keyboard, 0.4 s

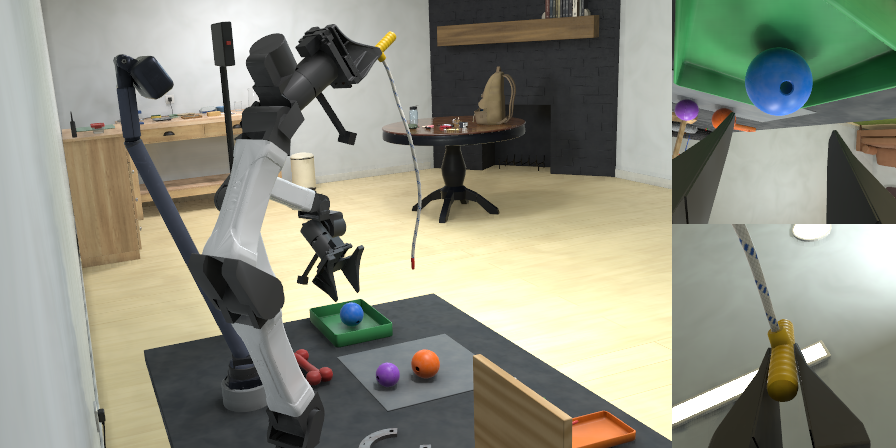R 59 28 1250, 67 -52 53, -60 4 80, 17. L -16 623 1757, 53 66 -53, 72 -2 70, 75. Camera 704, -2 24 97, 100 6 0

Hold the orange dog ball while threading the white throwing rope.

R> d10 f1 s11 e4 x10 L> d14 r25 s64 k2 e1 j17
